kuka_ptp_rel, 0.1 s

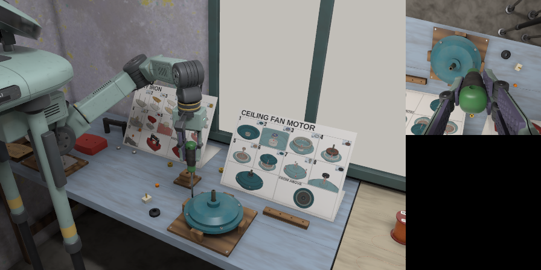R joints 21 116 75 96 63 101 45, 348 -459 1040, 1 0 -100, -20 98 0, 31. Torso joints 619. Base. Camera -385 -944 1569, 76 46 -47, 51 -86 -2

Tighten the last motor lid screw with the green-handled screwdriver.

PTP_REL {A1 -0.24, A2 -0.28, A3 -0.05, A4 -0.40, A5 0.23, A6 0.33, A7 -10.79}
GRIP(21.9)
